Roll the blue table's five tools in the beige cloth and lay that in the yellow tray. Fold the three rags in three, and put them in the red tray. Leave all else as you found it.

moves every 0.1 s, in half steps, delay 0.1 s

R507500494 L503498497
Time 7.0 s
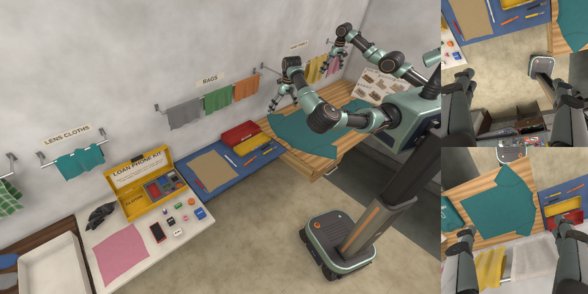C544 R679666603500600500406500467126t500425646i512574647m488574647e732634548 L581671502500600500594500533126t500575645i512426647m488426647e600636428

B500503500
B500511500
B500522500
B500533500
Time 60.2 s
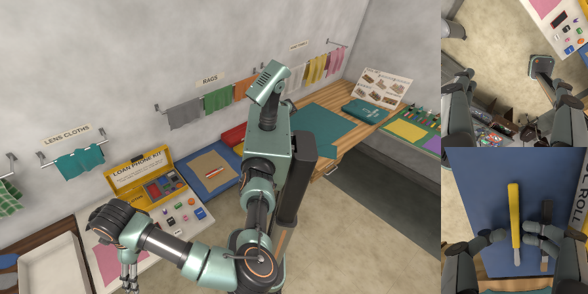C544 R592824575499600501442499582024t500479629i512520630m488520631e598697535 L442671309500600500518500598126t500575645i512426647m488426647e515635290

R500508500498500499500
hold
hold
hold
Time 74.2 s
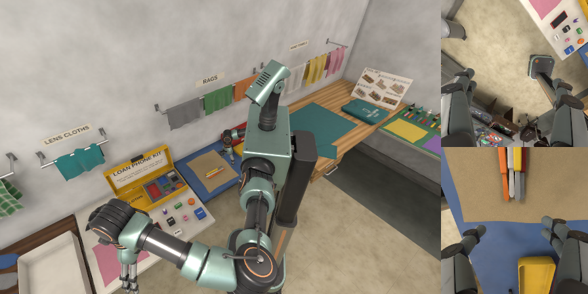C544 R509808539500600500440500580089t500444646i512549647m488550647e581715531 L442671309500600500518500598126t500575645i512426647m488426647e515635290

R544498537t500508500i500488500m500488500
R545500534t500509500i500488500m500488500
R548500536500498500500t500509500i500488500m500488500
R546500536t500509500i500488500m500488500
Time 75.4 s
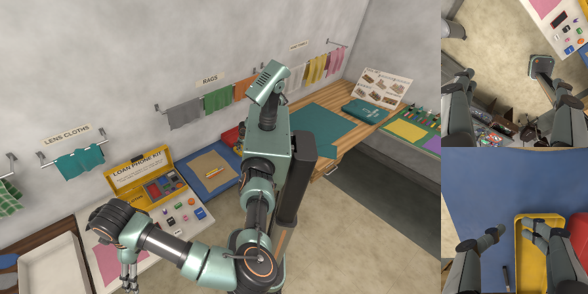C544 R537808561500600500438500579026t500476645i512518646m488519646e585687549 L442671310500600500518500598126t500575645i512426647m488426647e515635290

R549498531t500507499i500497499m500497499
R547500532t500501500i500501500m500500499
R547500532502498501500t500501500m500502500
R549500533m500502501
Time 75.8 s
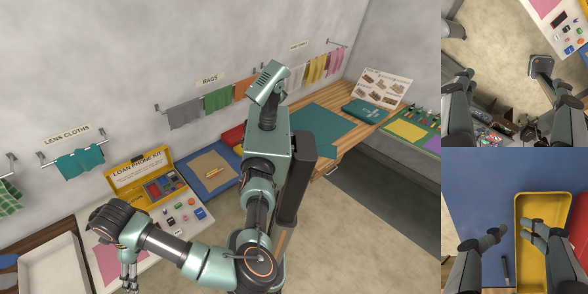C544 R547808568499600500438499579021t500480645i512518646m488517646e584681552 L442671310500600500518500598126t500575645i512426647m488426647e515635290

R549500531
R548502529
R548502529
R548502529
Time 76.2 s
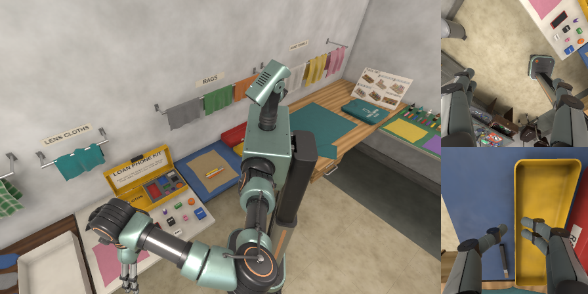C544 R558809575499600501438498578022t500480645i512519646m488519647e585679552 L442671310500600500518500598126t500575645i512426647m488426647e515635290

R548500529502498501500
R550502529
R550502529
R550504527
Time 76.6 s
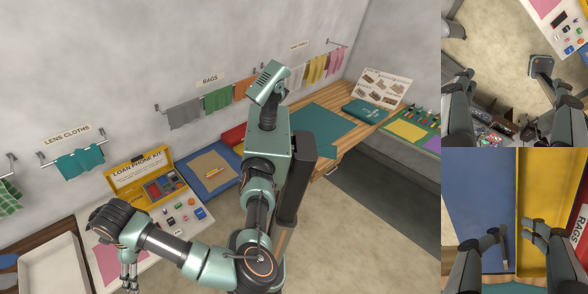C544 R568809581498600502437497578022t500480645i512519646m488519647e587680551 L442671310500600500518500598126t500575645i512426647m488426647e515635290

R550504527
R551504525
R554506520
R554510512498500499500
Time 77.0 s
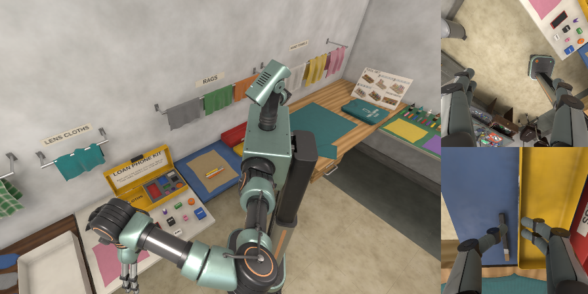C544 R579811587498600502437497578022t500480645i512519646m488519647e591683547 L442671310500600500518500598126t500575645i512426647m488426647e515635290

R553514508497500497500
R542516504
R533520502498500499500
R522518499
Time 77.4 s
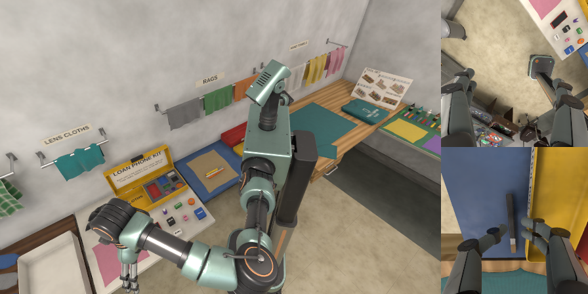C544 R587814588500600500437499578022t500480645i512519646m488519647e593690543 L442671310500600500518500598126t500575645i512426647m488426647e515635290

R512516499
hold
hold
hold
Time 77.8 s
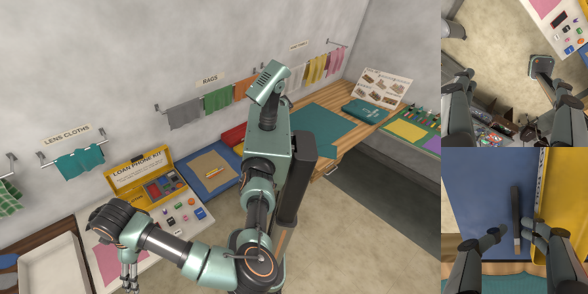C544 R589816588500600499437500578022t500480645i512519646m488519647e592694541 L442671310500600500518500598126t500575645i512426647m488426647e515635290

R501500498
R503502495
R504504493502498500500
R504504493
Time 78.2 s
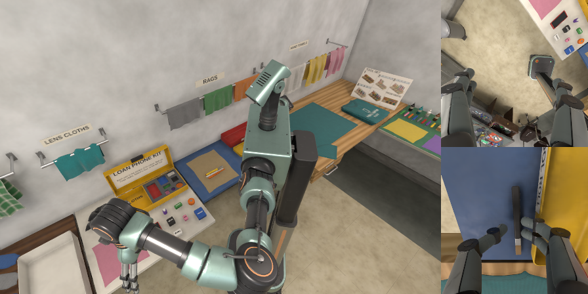C544 R590817587500600500437500577022t500480645i512519646m488519647e593694541 L442671310500600500518500598126t500575645i512426647m488426647e515635290

R504506493
R503508495
R501508498
R500506500
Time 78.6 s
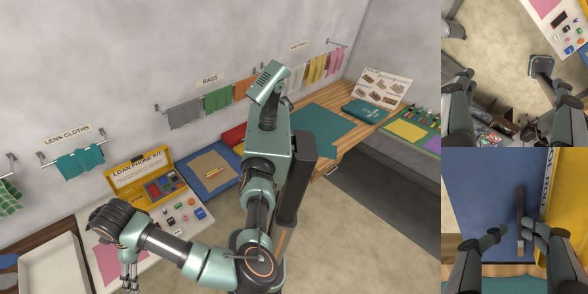C544 R590818586500600501436499577022t500480645i512519646m488518646e593695540 L442671309500600500518500598126t500575645i512426647m488426647e515635290

R502498500
hold
Rm500501500
hold
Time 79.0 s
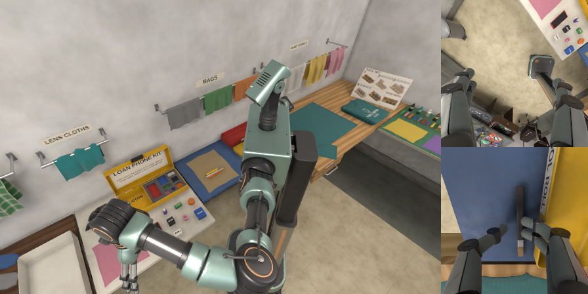C544 R590818586500600501436500577022t500480645i512519646m488519647e593695540 L442671310500600500518500598126t500575645i512426647m488426647e515635290

hold
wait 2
R501500498
R505500495
R506500492
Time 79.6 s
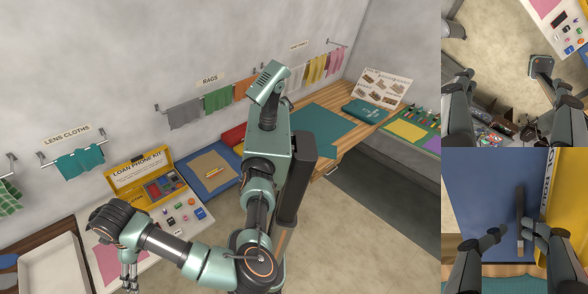C544 R591818585500600501436500577023t500480645i512519646m488519646e593695540 L442671310500600500518500598126t500575645i512426647m488426647e515635290

R506500490
R506500490
R506500492
R506500492
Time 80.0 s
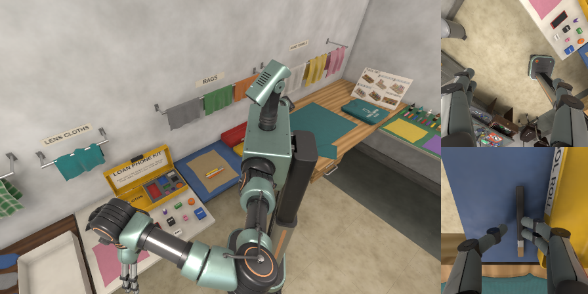C544 R592818584500600501436500577023t500480645i512519646m488519646e594694540 L442671310500600500518500598126t500575645i512426647m488426647e515635290

R506500492m500499500
R506500492
R505500495i500500501
hold
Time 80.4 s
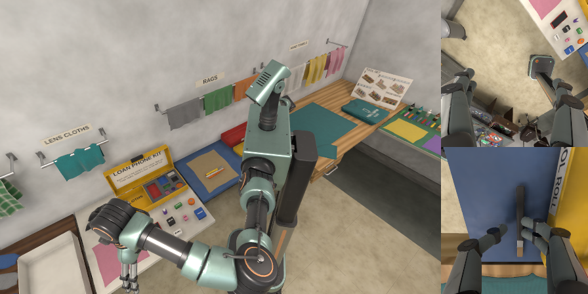C544 R593818582500600501436500577023t500480645i512519646m488519646e595693540 L442671310500600500518500598126t500575645i512426647m488426647e515635290

Rm500500501
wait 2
R500498500500502500500
R500496502498504499500m500501499
R496496507m500500499
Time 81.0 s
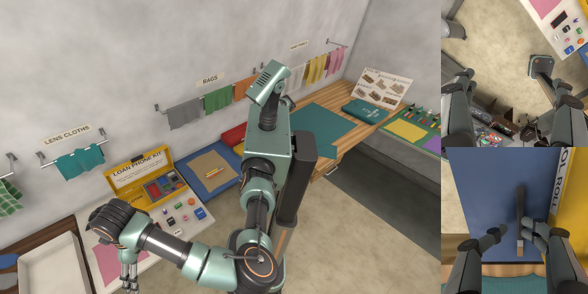C544 R593818583500600500438501578023t500480645i512519647m488519647e595692540 L442671310500600500518500598126t500575645i512426647m488426647e515635290

R493498512500504500500
R492504510i500500499
R494508508500504500500
R497510505
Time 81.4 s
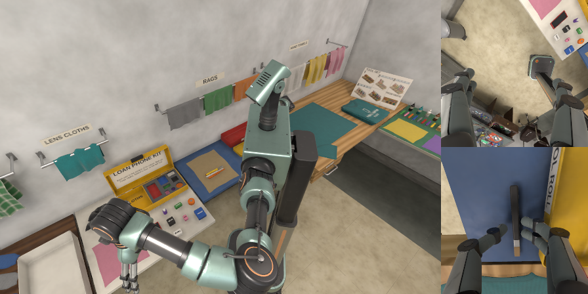C544 R591819585500600500439500580022t500480645i512519646m488519646e594695540 L442671310500600500518500598126t500575645i512426647m488426647e515635290

R500510502500500500500
R502510500
R500508498
R500506500
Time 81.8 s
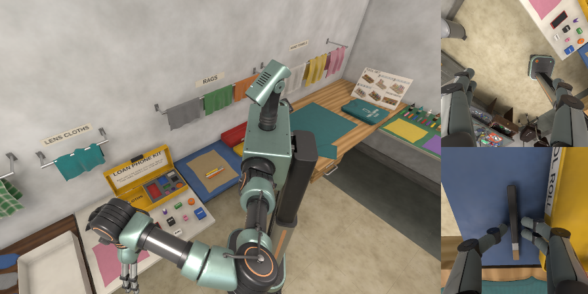C544 R591821585500600500440500580022t500480645i512519646m488519646e593698538 L442671310500600500518500598126t500575645i512426647m488426647e515635290

R500502500
hold
Ri500500501
Rm500501501
hold
R502500500
